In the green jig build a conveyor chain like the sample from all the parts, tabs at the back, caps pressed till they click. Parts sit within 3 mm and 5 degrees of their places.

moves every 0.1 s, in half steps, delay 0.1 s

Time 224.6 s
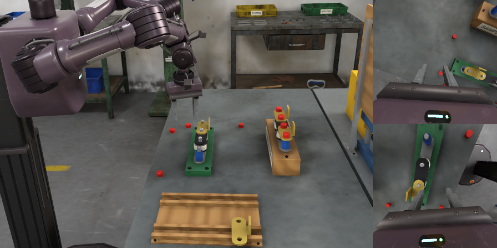C524 R496638577500600500403500477057e475545510 L508623635534594506518500402041e432547682

hold
hold
hold
hold
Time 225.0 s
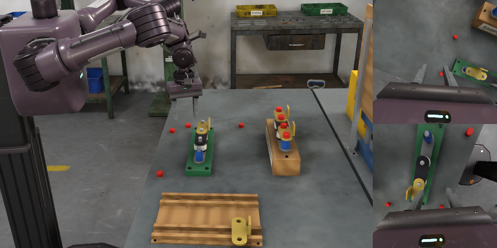C524 R496638577500600500403500477057e475545509 L508623635534594506518500402041e433547682

hold
hold
hold
R501498483500502500504 L509502492
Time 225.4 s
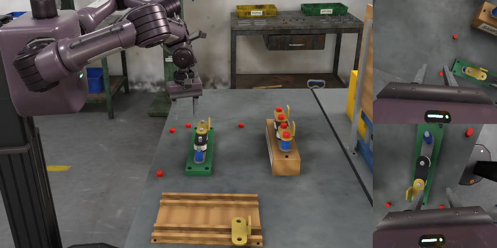C524 R496638577500600500403500477057e475545510 L508624636534594506518500402041e432547682

R506498467 L522510485500504500500
R514498440500504500500 L545522475500506500500
R520500416500506500500 L566532468500508500500
R526500403501508498500 L580538464501510498500
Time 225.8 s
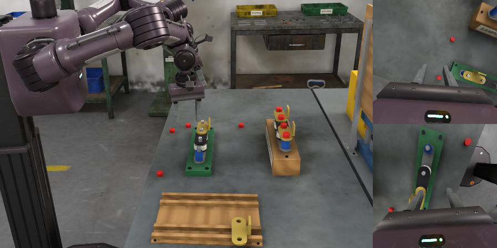C524 R499638565500600500402500480061e475544499 L518628631533594504514499401041e441548676

R526500396500510500500e485496422 L585540460501510498500
R525498395500510500500e480496425 L585542460501510498500
R525496395500510500500e476498427 L584542462498510499500
R525498395500510500500e474502433 L583546463498510499500
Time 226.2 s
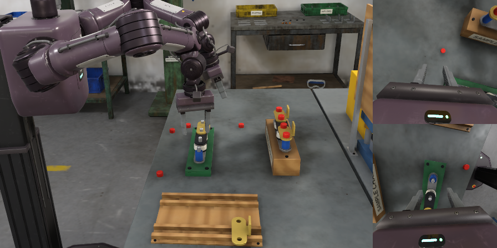C524 R505638543500600500401500487061e470544481 L537638623533594502507500400041e455552663

R526500396500510500500e475504442 L576552466501510498500
R526500396500508500500 L550562476
R525498395500508500500 L526568487500502497500
R525498395498508499500 L507556498
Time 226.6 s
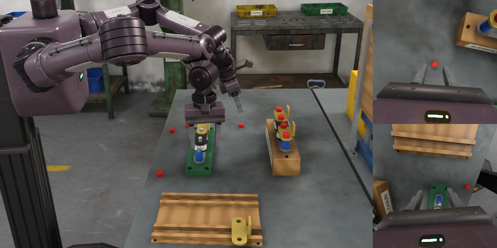C524 R512638519500600501400500494061e463545467 L549652617534594501502500400041e464560651

R525498397498506499500 L499534502
R525498397498506499500e478502473 L498516503
R525498397499508502500e482500478
R528498397500508500500e486506482
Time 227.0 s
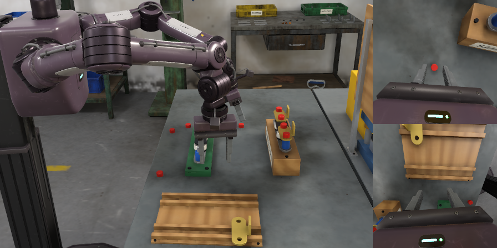C524 R518638496500600501400500499061e457546458 L549657618534594501502500400041e464563651

R525500397500508500500e490506487 L497498500
R525498397498508499500
R527498399498508499500
R525502397498510499500
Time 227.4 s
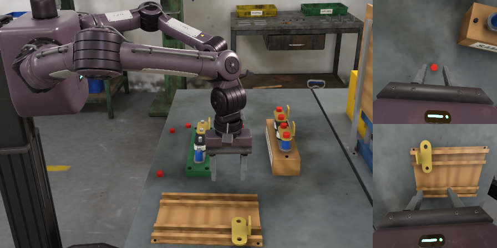C524 R524638473500600501400500505061e454547455 L549657617534594501502500400041e464563651

R524510405498510499500
R516536434
R509558463
R501554486e519538508
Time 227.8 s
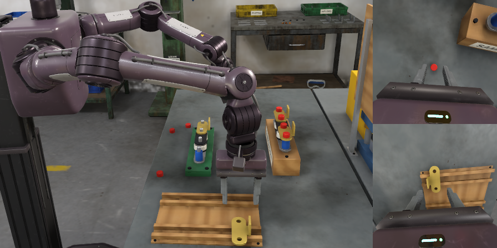C524 R528646457500600501400500510061e456552455 L549657617534594501502500400041e464563651

R498534499e513530506
R496516502e509518505
hold
R498498503500502500500
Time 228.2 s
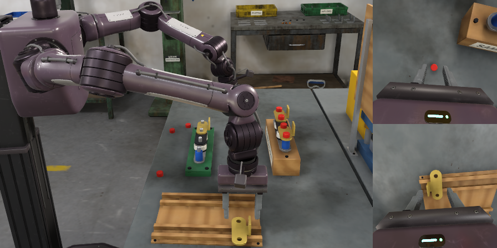C524 R528651457500600500400500510061e457556455 L549657617534594501502500400041e464563651

hold
hold
hold
R496496502
R495494503 L498498503
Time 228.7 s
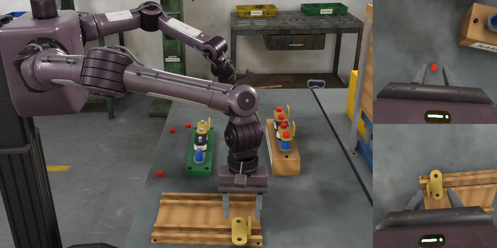C524 R528651457500600500401500510061e457556455 L549657617534594501502500400041e464563651

R495494506 L496498505
L495498506
hold
hold
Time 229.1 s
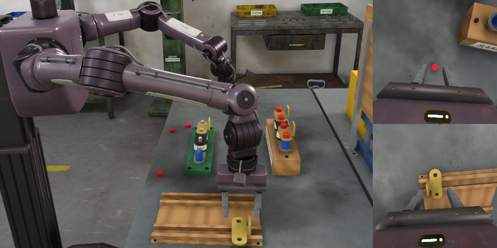C524 R528650458500600500401500510061e457556455 L549657618534594501502500400041e464563652

hold
R497510500
R497526500
R497540500
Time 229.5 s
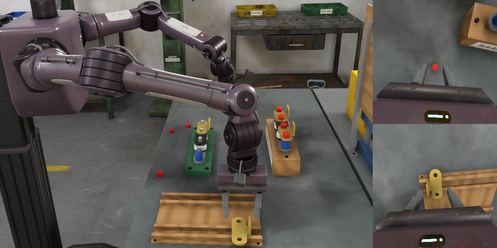C524 R528652457500600500401500510061e457557455 L549657618534594501502500400041e464563651

R499548502e514536508
R497542500e514536511
R496532502
R498514503
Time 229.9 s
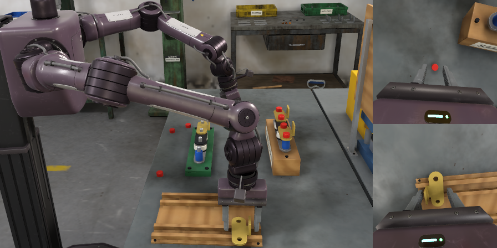C524 R528662457500600500401500510061e459563456 L549657618534594501502500400041e464563651

R496502502
hold
R497496500500498500460
R497498500500498500460
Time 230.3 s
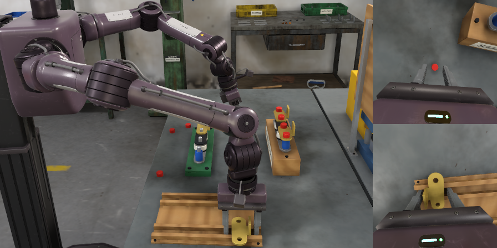C524 R528663457500600500401500510061e459564456 L549657618534594501502500400041e464563652

R498498503500500500460
hold
R496496502498500499460
R497498500498500499490
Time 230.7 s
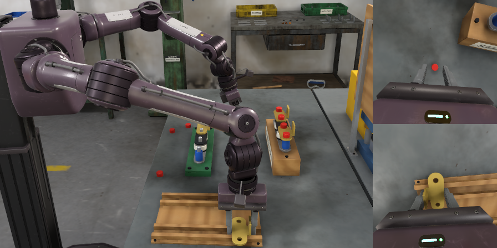C524 R528663457500600500400500510045e459564456 L549657618534594501502500400041e464563651

R497496500500500500490
R497484500500500500490
R498468503
R494442513
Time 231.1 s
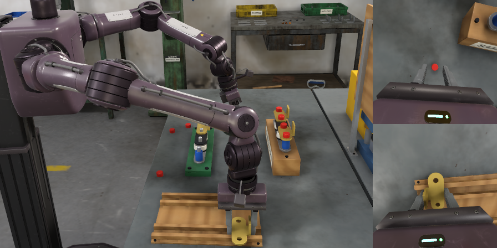C524 R528662457500600500400500510045e458562455 L549657618534594501502500400041e464563651

R490426528
R485436557
R479460585
R476474601 L499500502
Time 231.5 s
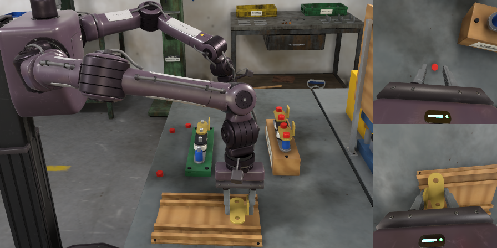C524 R526649466500600500400500510045e456557453 L549657618534594501502500400041e464563652

R477478604e513490516
R475480603e520486523
R475482603e525486530
R474482604e525484533
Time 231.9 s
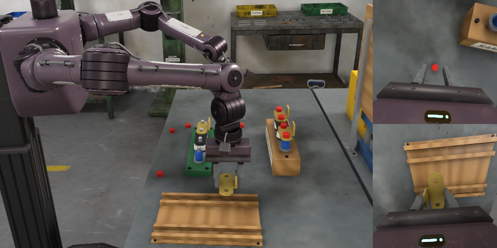C524 R521645488500600500400500510045e458554457 L549657618534594501502500400041e464563651

R475480603e529478541
R475480603e531482545
R475480603e532478553
R475482603e531474558
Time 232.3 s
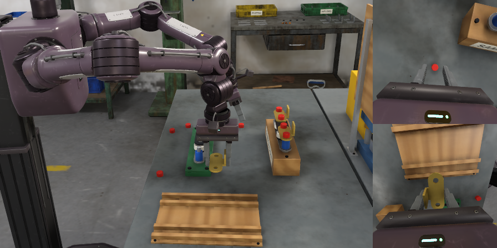C524 R516641511500600500400500510045e464549466 L549657618534594501502500400041e464563651

R476482601e531480560
R476482601e530486565
R475482603e525478571
R476482601e523480574
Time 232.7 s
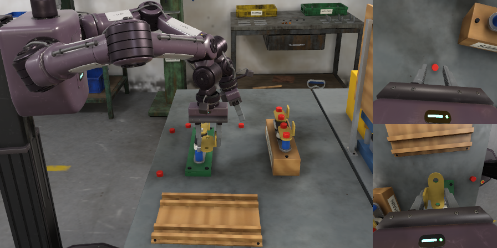C524 R512638533500600500401500510045e470544479 L549657618534594501502500400041e464563651

R477490597e523492571
R481520572e523514559
R488548544e521530542
R494550518e514528521
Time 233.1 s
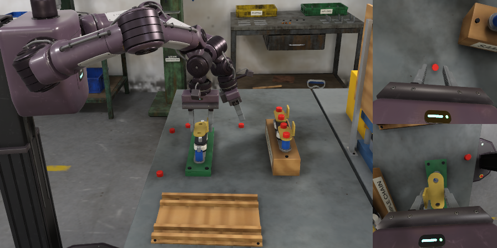C524 R508640552500600499400500510045e474546491 L549657618534594501502500400041e464563651

R498532503
R497514498
R497502498
hold
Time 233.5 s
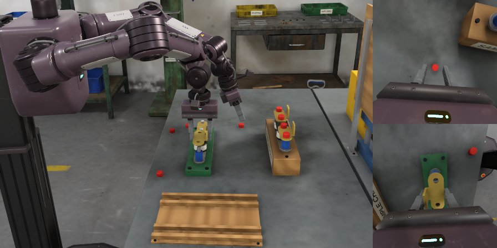C524 R507647553500600500400500510045e475548492 L549657618534594501502500400041e464563651

hold
R498498499
hold
R497500498
R498500496
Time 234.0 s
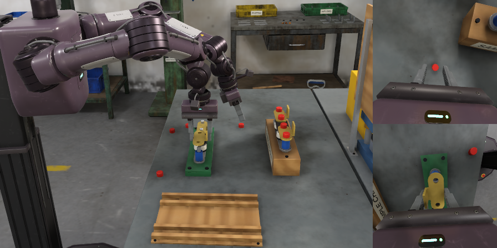C524 R508647553500600500400500510045e475548492 L549657618534594501502500400041e464563651

hold
R500498497
hold
hold
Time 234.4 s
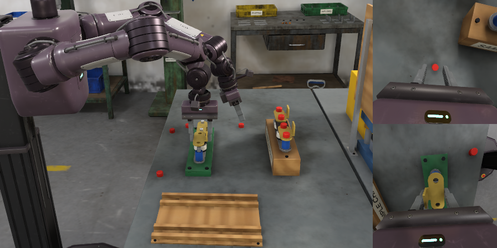C524 R508647553500600500400500510045e475548492 L549657618534594501502500400041e464563651

R498504499
R498510499
R497510500
R496508499
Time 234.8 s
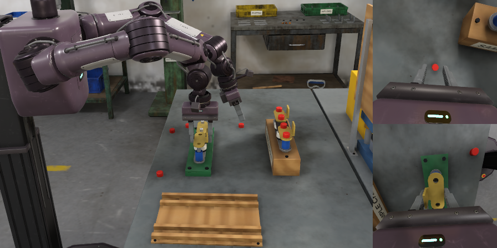C524 R508649553500600500400500510045e475550492 L549657618534594501502500400041e464563651

R496510499
R498508499
R498504499
hold
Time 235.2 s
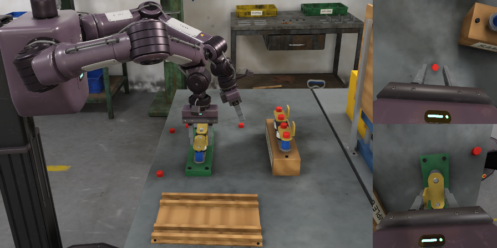C524 R508651553500600500400500510045e476551493 L549657618534594501502500400041e464563651

hold
hold
R498502499 L497504498
R498508499 L497514498
R498508499 L497526498
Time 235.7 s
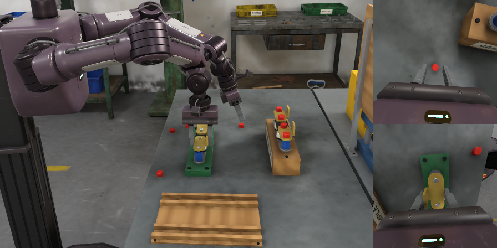C524 R508652553500600500400500510045e476551493 L549658618534594501502500400041e464564651

R498506499 L497532498
L497526498
L496516499
L498508499
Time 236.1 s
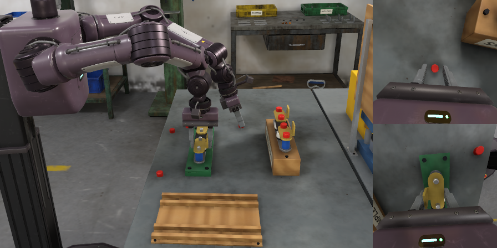C524 R508653553500600500400500510045e476552493 L549664618534594501502500400041e465567650

L498502499
hold
R498500499500500500513 L497496500500500500460
hold
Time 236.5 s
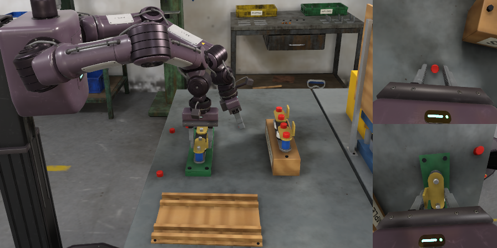C524 R508653553500600500400500510045e476552493 L549665618534594501502500400041e465567650

hold
hold
hold
hold
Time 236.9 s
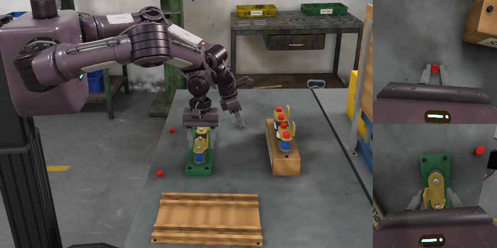C524 R508653553500600500400500510058e476552493 L549665618534594501502500400020e465567650

R496496499 L497496498
R496484499 L497486498
R497466498 L497470498
R499440492 L493446492e498468499
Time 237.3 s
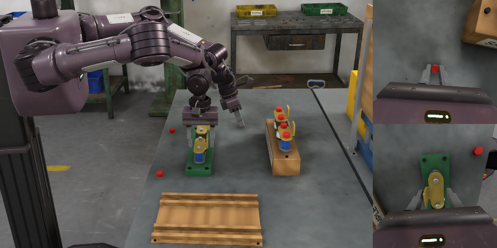C524 R508650553500600500400500510058e475550492 L549662618534594501502500400020e465565650

R502420481500502500540 L485428480500502500500
R511428447501512496540 L469434455500510500500
R519452415502522494540e471476434 L455454428500516500500
R523470396502528494540 L448468411502518501500
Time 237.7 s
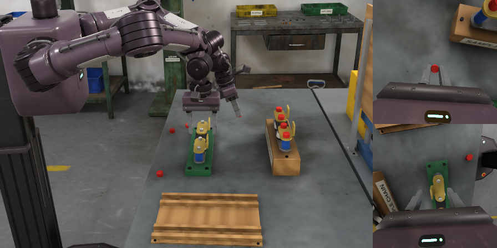C524 R511635542503600501402503519077e470543482 L543649609535594498495500400020e463557652

R526478390501526493533 L448474408502518501500
R526482390501524493500 L445476411500518500500
R525480395502522494500 L446474414500518500500
R523480396499524494500e464502449 L446476414499518502500
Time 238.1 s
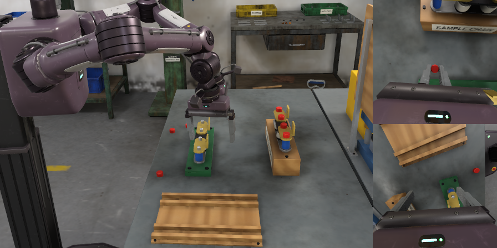C524 R517631518508600502407507537110e461544465 L532643588534594494481500402020e464553648

R525478395498526493500e465498457 L446476414499520502500
R526478396499528492500e465502460 L444476413500520500500
R526480396499530492500e469506465 L446476414500518500500
R524482399499528492500e474508472 L446476414500518500500
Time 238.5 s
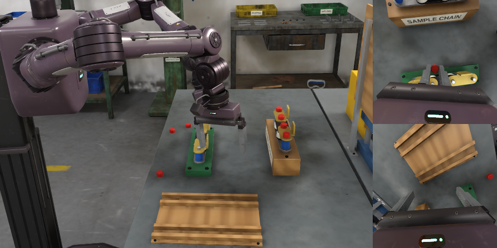C524 R523627495513599499418512556110e453544455 L520638569532594489467500405020e467550640

R521482409498524493500e479506478 L446476414500518500500
R514484434498518496500e489504489 L444476413500518500500
R508490461500512497500e495500496 L448484418499518502500
R502494484 L460516441497514500500
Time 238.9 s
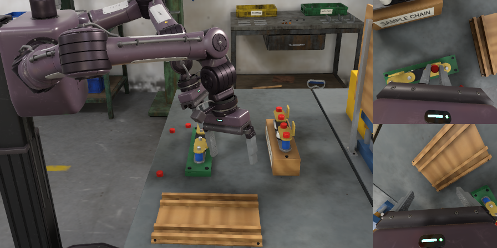C524 R526624479516599497427514567110e448545451 L509634549530594485455500411020e468548629

L474546465498508499500
R499498504 L488548486
L495532496e504514485
L497514500
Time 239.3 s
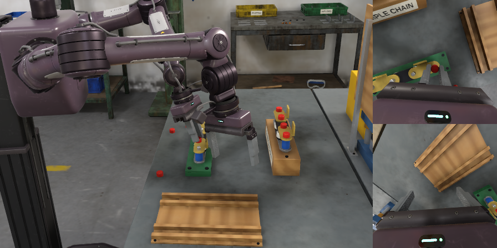C524 R527624479517599496427515567110e448545451 L506643544530594483452500412020e470552624

L496504502
hold
hold
hold
hold
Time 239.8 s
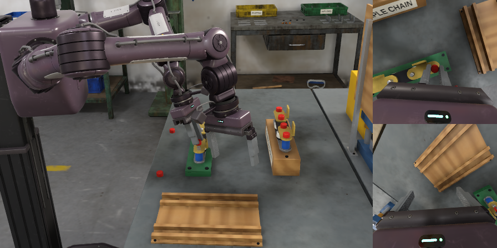C524 R527624479517599497427515567110e448545451 L506644544530594483452500413020e470552624

R498496503
R498496506
hold
hold
hold
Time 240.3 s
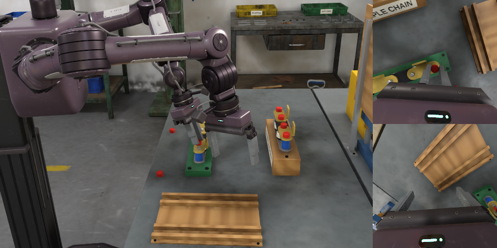C524 R527624479517599497427515567110e448545451 L506644544530594483452500413020e470552624

L499504502
L499510504
L499512504
L498510503
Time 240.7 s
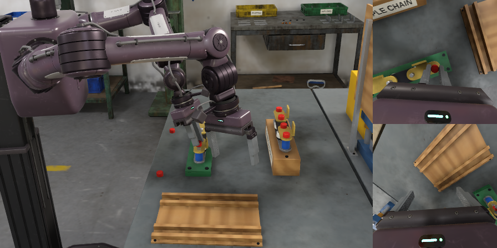C524 R527624479517599497427515567110e448545451 L506646545530594483452500413020e470553624

L499510502
L499510502
hold
hold
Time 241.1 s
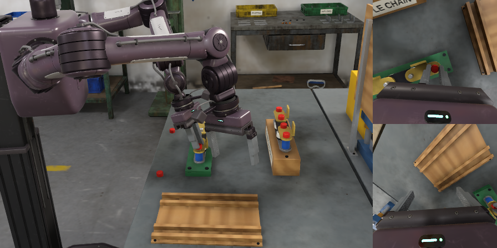C524 R527624479517599497427515567110e448545451 L506648545530594483451500413020e470555624

hold
L498498503500500500510
hold
hold
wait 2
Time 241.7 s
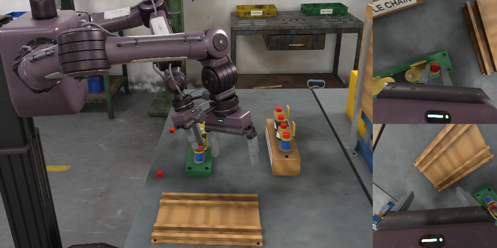C524 R527624479517599497427515567110e448545451 L506648545530594483451500413030e470555624

L497498500
L497490500
L497476500
L493460515500498500511
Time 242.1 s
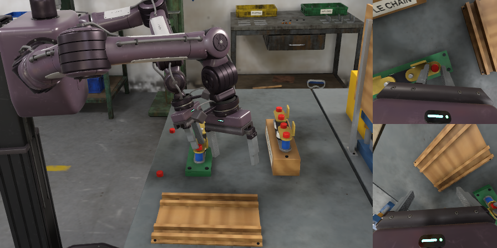C524 R527624479517599497427515567110e448545451 L506646545530594483451500413030e470553624

R496498502 L486446537500494500500
L476454565500490500500
L468482589500486500500
L464506604500482500500
